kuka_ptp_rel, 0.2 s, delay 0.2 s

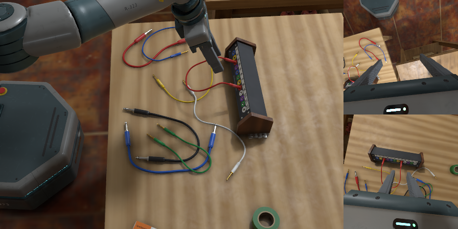R joints 99 28 -102 67 88 -67 -146, 851 -220 1001, 38 4 -92, 11 -99 0, 40. L joints 109 32 -94 79 -75 99 -133, 684 219 1128, 0 0 -100, 0 100 0, 128. Torso joints 693. Camera 791 -904 1778, -4 55 -83, 100 5 -2

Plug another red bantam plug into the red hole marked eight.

END
